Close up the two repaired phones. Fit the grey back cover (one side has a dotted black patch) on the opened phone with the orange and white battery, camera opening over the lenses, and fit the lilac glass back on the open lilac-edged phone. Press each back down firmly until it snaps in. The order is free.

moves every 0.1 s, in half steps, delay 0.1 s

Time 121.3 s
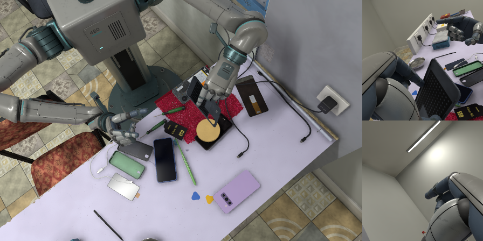C570 R458685313595471507492451413059t515494622i515600620m506537587r492531579l482532570e344668330 L498688333453588491535527590028t516486622i515419623m507468570r492471564l482469557e466634406

R520498509511506478500 L450446453502504538500
R520498509509506478500 L450448453502504536500
R519498507507506481500 L450448455503504534500
R517498505508504485500 L453450459503502534500
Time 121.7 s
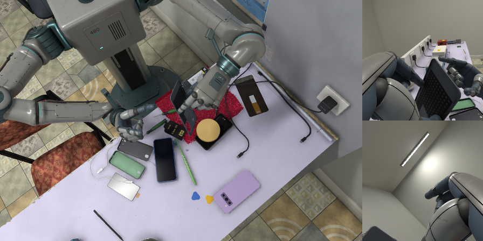C570 R462684315590456501481459411059t515494622i515600620m506537587r492531579l482532570e355673325 L487676323431573496530533590028t516486622i515419623m507468570r492471564l482469557e468636403

R513500504506504487500 L460458466503502528500
R511500504504504489500 L470468475502502522500
L484482486
L497494496499500504500
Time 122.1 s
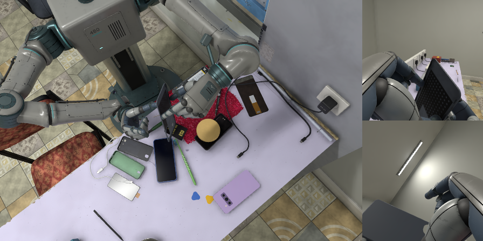C570 R464684315587450497476464410059t515494622i515600620m506537587r492531579l482532570e360675324 L480668317421561498525536590028t516486622i515419623m507468570r492471564l482469557e468638400

hold
hold
R516484501502496502500 L500502500
R535470504505492503500
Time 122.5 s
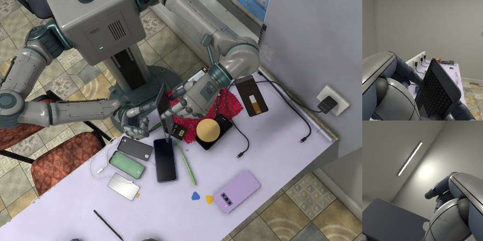C570 R465682315587450497477464410059t515494622i515600620m506537587r492531579l482532570e361674324 L480668317420560497525537590028t516486622i515419623m507468570r492471564l482469557e469638400

R543470505505494503500
R543476503503496504500
R535482500
R526488498502498502500
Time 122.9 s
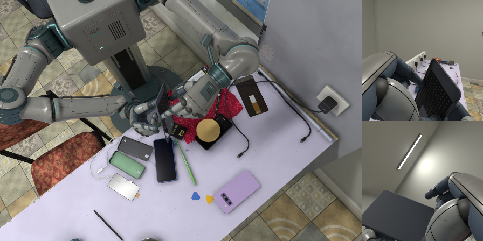C570 R474677316588452500481466408059t515494622i515600620m506537587r492531579l482532570e366670325 L480668317420560497525537590028t516486622i515419623m507468570r492471564l482469557e468638400

R514494498
R504498499500500500500
hold
hold
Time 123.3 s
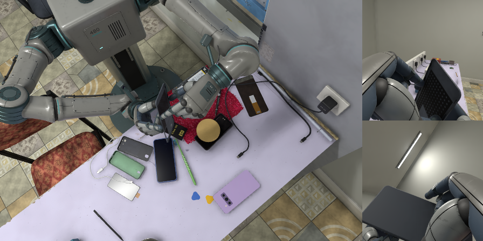C570 R476676316588452500481466408059t515494622i515600620m506537587r492531579l482532570e367670325 L480668317420560497525537590028t516486622i515419623m507468570r492471564l482469557e468638400

Rt500504500i500496501
hold
Rt500504500
Rt500504500
Rt500504500
hold
Rt500502500m500499499r500500499
Rt500502500m500499497r500499497l501500498
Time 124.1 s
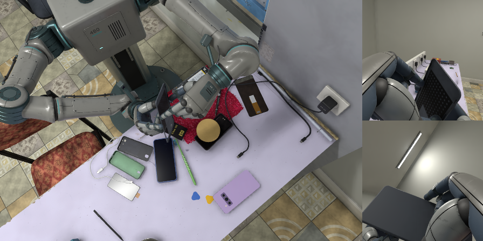C570 R476676316588452500481466408049t515502622i515596621m506536585r492531577l482532569e367670325 L480668317420560497525537590028t516486622i515419623m507468570r492471564l482469557e468638400

Rt500501500m500499500r500500499l500500501
Rm500500501
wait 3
Ri500503499
Rt500502500i500501500m500500498r500500498l501500499
Rm500499497r500499497l501500497
Rt500502500m500499496r500499496
Rt500499500i500498501m500501502r500500501l500501501
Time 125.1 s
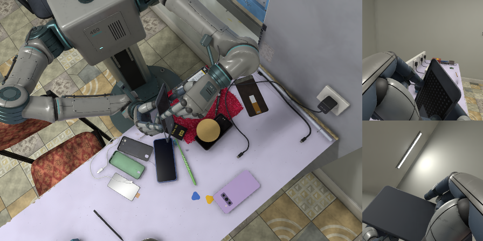C570 R476676316588452500481466408047t515504622i515597621m506535584r492531575l482532568e367670325 L480668317420560497525537590028t516486622i515419623m507468570r492471564l482469557e468638400

Ri500499500m500501503
Rt500502500i500497501m500500501r500500501l501500501
Rt500499500i500497501m500500501r499500501l501500501
Rt500502500m500500499r500500499l501500500
Rm500499498r500500498l501500499
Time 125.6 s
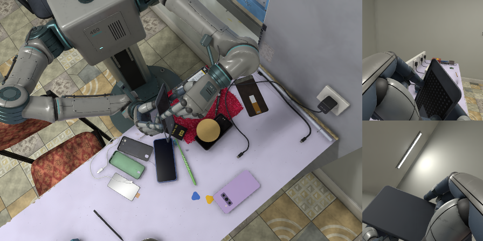C570 R476676316588452500481466408046t515504622i515594621m506536586r491531578l482532570e367670325 L480668317420560497525537590028t516486622i515419623m507468570r492471564l482469557e468638400

Rt500498500m500500501r500500501l500500501
Rt500498500i500498500r500500501
Rt500496500i500499500
R500500498
R499498494
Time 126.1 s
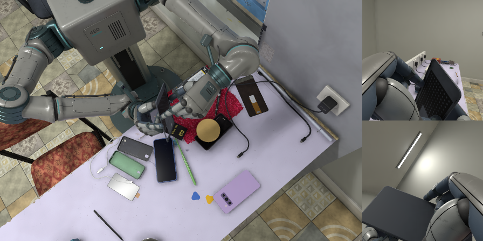C570 R476676315588452500481466408049t515501622i515594621m506536587r492531578l482532570e367670325 L480668317420560497525537590028t516486622i515419623m507468570r492471564l482469557e468638400

R499498494
Ri499500500
Ri500501500
Rt500505500i500495501
Ri500498501
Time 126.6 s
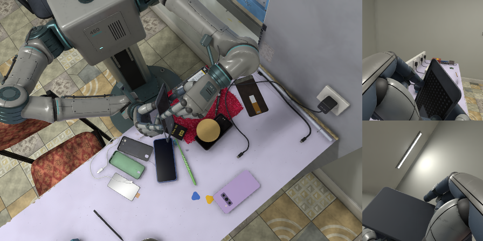C570 R476676315588452500481466408048t515501622i515593621m506536587r492531578l482532570e367670325 L480668317420560497525537590028t516486622i515419623m507468570r492471564l482469557e468638400

Ri500497501
Rt500501500i500501500
Rt500506500i500495501m500499497r500499497l501500498
Rm500498496r500499496l502499496
Rt500507500i500494501m500498496r500499496
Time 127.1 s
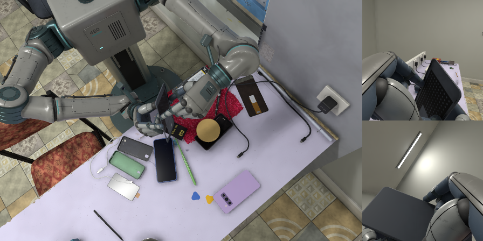C570 R476676315588452500481466408044t515503622i515591622m506535585r492530576l482531568e367670325 L480668317420560497525537590028t516486622i515419623m507468570r492471564l482469557e468638400

Rt500508500m500498496r500499496l501499496
Rm500498496r500499496l501500497
Rt500507500m500499496r500499496l501500497
Rr500499496l501500498
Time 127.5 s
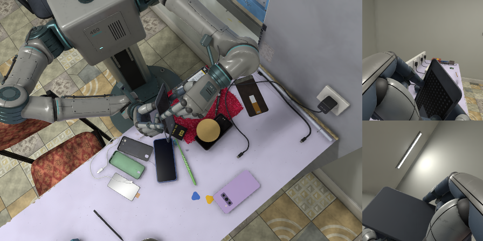C570 R476676315588452500481466408043t515503622i515590622m506533579r492529571l483531563e367670325 L480668317420560497525537590028t516486622i515419623m507468570r492471564l482469557e468638400

Rm500500497l501500498 Lt500488498i501511500m500500501r499500500l501500501
Lt499500500i501500500m500499507r500500504l501500502
Lt499512500i500488498m499497513r499499510l501500509
Rm500500498r500500498 Lt500517500i500484497m499496511r500499507l500499512
Lt500515500m500497509r500499504
